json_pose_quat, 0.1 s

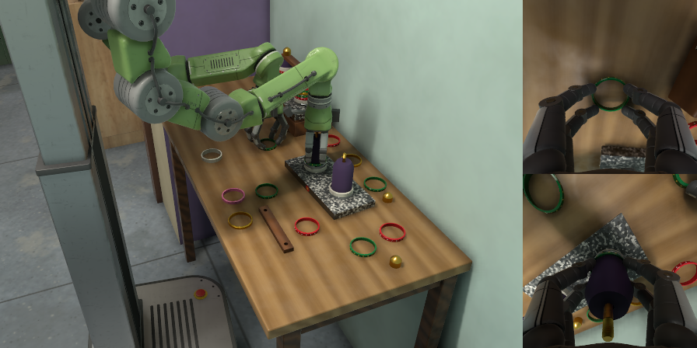R 488 -10 864, -1 0 -100, 35 94 0, 37, tips 18 -27 145, 18 26 145, -18 26 145, -18 -28 146. L 392 158 819, 0 0 -100, 95 30 1, 37, tips 19 26 145, 18 -27 145, -18 -24 145, -18 26 146. Base. Camera 108 -1111 1617, 17 80 -58, 98 -22 -2
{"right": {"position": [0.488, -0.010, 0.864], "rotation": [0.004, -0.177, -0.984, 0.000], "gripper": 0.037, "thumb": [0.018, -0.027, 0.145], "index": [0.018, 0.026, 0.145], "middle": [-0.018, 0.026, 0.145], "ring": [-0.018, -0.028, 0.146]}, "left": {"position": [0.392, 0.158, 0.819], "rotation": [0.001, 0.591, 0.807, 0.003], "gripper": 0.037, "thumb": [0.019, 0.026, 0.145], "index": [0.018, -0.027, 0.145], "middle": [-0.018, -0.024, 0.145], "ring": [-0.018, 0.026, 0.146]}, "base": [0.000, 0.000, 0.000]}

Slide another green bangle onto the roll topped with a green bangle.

{"right": {"position": [0.489, -0.010, 0.881], "gripper": 0.067, "thumb": [0.018, -0.043, 0.146], "index": [0.018, 0.042, 0.147], "middle": [-0.018, 0.043, 0.146], "ring": [-0.018, -0.043, 0.147]}, "left": {"position": [0.390, 0.158, 0.815], "rotation": [-0.001, 0.591, 0.807, 0.001], "gripper": 0.022, "thumb": [0.019, 0.017, 0.143], "index": [0.018, -0.009, 0.140], "middle": [-0.018, -0.010, 0.141], "ring": [-0.018, 0.009, 0.141]}}
